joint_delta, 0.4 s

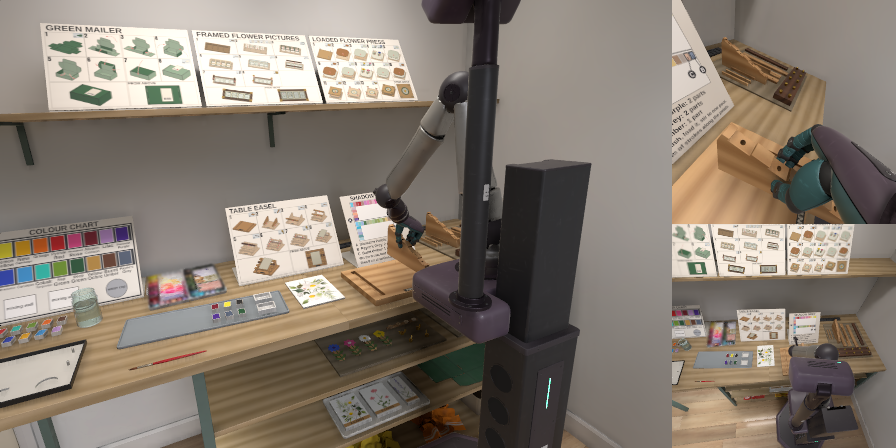R joints -28 14 -2 129 -51 53 158, 400 17 150, 29 1 -96, 1 -100 -1, 14, tips 15 31 124, 24 60 125, 6 60 125, -10 42 56, -22 42 51. Torso joints 689. Base. Camera -626 703 580, 89 -37 -27, -40 -92 -4

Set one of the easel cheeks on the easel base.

R439611575340565605538486t501510497i499495498m500495499r500500501l500500500 B500500500
